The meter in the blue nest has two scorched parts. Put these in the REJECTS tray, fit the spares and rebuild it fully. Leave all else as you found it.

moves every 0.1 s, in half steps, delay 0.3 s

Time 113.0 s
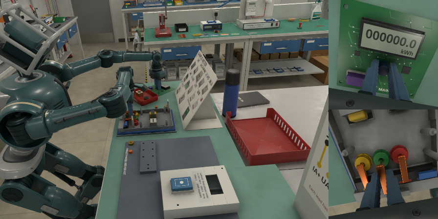C531 R447665524501600500504500400011e444610449 L479678620499600500565500424017e409616596

R500520500
R500522500
R500520500
R500516500
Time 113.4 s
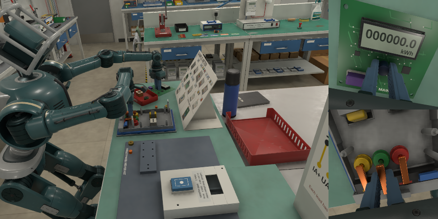C531 R447667524501600500504500400011e444611449 L479678620499600500565500424017e409616596

hold
hold
R500502500500500500514
R500500500
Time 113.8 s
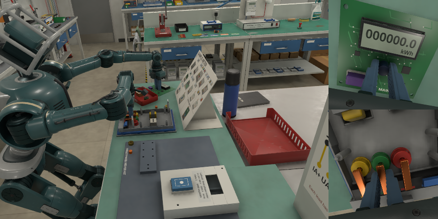C531 R447671524501600500504500400011e445613449 L479678620499600500565500424017e409616596

hold
hold
hold
hold
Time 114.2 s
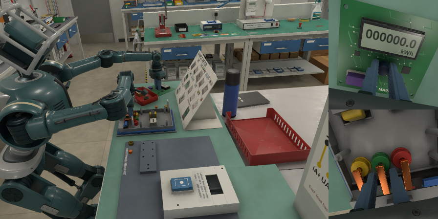C531 R447671524501600500504500400025e445613449 L479678620499600500565500424017e409616596

hold
R500486500 L500488500
R500470500 L500472500
R502446496500502500500 L500446498
R507432488500508500500 L498428496
R516432467500522500500 L499418484500504500500
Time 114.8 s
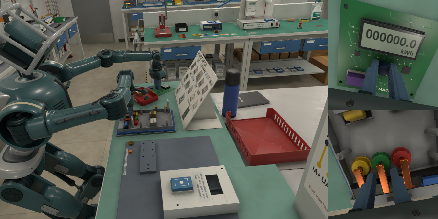C531 R447669524501600500504500400025e445613449 L479677620499600500565500424017e409616596

R527446443500538500540 L498420468500506500500e490452501
R536468424500554500540 L497434442500510500500e482448505
R543488412500564500540 L494450420500516500500
R543498406498568500534 L491472401500520500500
